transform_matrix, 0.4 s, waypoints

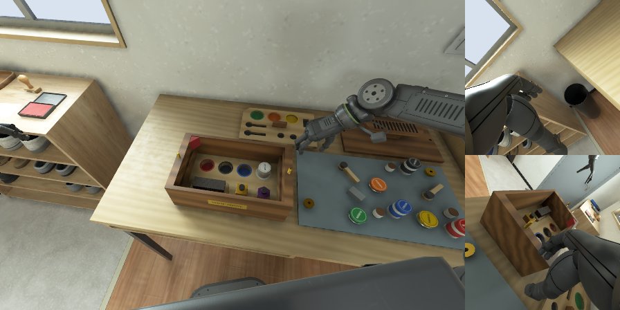R 447 -289 1019, 5 0 -100, 7 100 0, 50, tips 12 8 104, 20 70 106, 5 71 105, -8 34 55, -18 33 50. L 499 479 1091, 0 0 -100, -97 26 0, 81, tips 13 10 103, 18 -89 104, 3 -90 105, -11 -90 102, -24 -88 86. Base. Head -9 54. Camera 125 -11 1495, 57 -9 -81, -15 -99 0
right matrix: -0.997 0.065 0.050 0.447 0.065 0.998 0.000 -0.289 -0.050 0.004 -0.999 1.019; gripper: 0.050; thumb: 0.012 0.008 0.104; index: 0.020 0.070 0.106; middle: 0.005 0.071 0.105; ring: -0.008 0.034 0.055; little: -0.018 0.033 0.050
left matrix: -0.259 -0.966 0.000 0.499 -0.966 0.259 -0.001 0.479 0.001 0.000 -1.000 1.091; gripper: 0.081; thumb: 0.013 0.010 0.103; index: 0.018 -0.089 0.104; middle: 0.003 -0.090 0.105; ring: -0.011 -0.090 0.102; little: -0.024 -0.088 0.086
base: 0.000 0.000 0.000
head: -0.150 0.948

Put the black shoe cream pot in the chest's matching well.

right matrix: -0.807 0.583 0.095 0.426 0.579 0.813 -0.068 -0.474 -0.117 0.000 -0.993 0.991; thumb: 0.013 0.008 0.104; middle: 0.005 0.070 0.105
left matrix: -0.259 -0.966 0.000 0.500 -0.966 0.259 0.000 0.479 0.000 0.000 -1.000 1.091
head: -0.147 0.947
